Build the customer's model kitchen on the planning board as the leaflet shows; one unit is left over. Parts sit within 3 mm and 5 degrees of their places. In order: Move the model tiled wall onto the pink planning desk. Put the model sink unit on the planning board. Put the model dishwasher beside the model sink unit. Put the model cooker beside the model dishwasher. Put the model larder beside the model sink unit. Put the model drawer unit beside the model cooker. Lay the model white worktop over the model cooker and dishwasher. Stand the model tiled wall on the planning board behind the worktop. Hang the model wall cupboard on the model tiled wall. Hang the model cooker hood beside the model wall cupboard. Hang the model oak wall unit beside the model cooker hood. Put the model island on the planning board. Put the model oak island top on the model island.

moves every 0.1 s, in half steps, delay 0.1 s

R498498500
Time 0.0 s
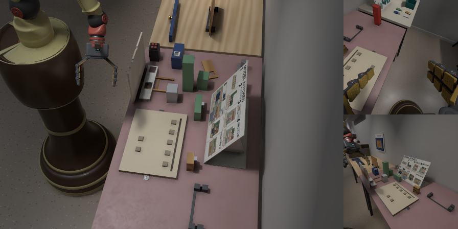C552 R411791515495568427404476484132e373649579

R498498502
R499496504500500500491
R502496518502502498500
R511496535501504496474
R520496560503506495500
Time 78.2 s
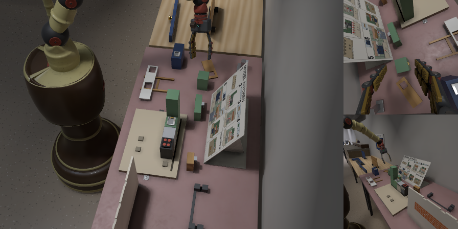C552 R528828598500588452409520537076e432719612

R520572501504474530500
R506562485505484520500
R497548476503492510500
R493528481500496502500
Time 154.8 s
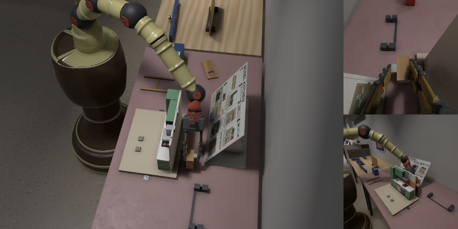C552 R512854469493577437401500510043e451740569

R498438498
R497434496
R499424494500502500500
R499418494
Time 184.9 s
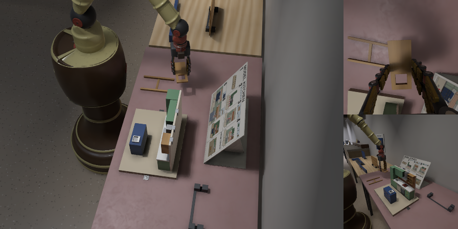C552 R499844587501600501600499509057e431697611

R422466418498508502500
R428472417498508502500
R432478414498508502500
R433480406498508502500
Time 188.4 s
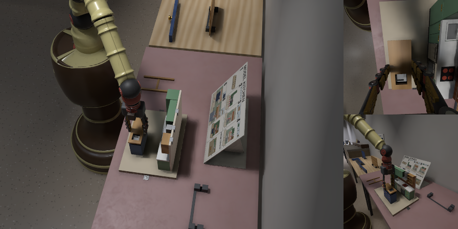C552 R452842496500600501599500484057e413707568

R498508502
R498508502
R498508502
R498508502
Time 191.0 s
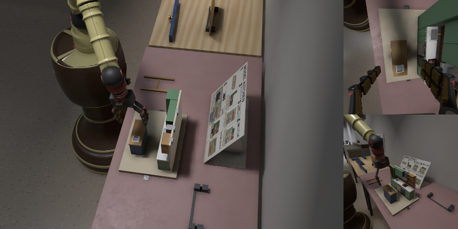C552 R448824497523597497596477485110e400696578

R476448503495500464500
R488470502497500480500
hold
hold
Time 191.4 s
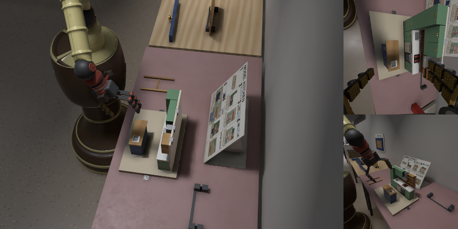C552 R443813497547588493587452486132e390692585

hold
hold
hold
hold
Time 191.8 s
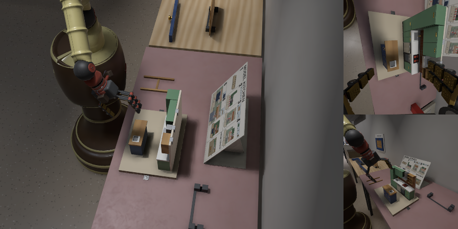C552 R443813497548588493587452486132e390692585

hold
R496496503
hold
hold
hold
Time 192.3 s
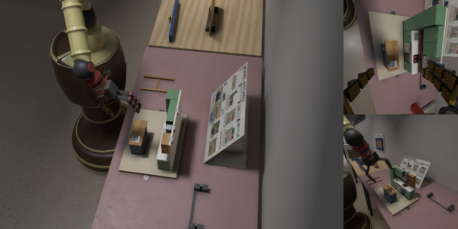C552 R443813497548588493587452486132e390692585

hold
hold
hold
hold
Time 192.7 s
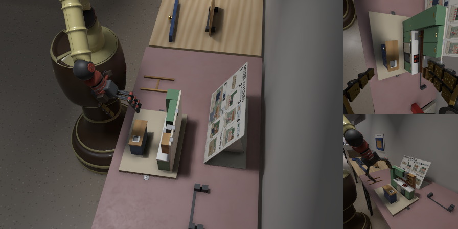C552 R443813497548588493587452486132e390692585

hold
hold
hold
hold
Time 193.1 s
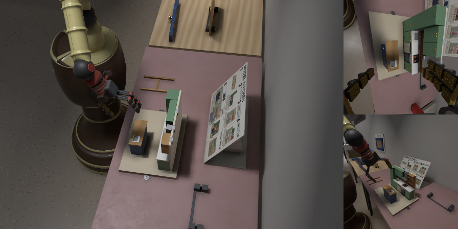C552 R443813497548588493587452486132e390692585

done
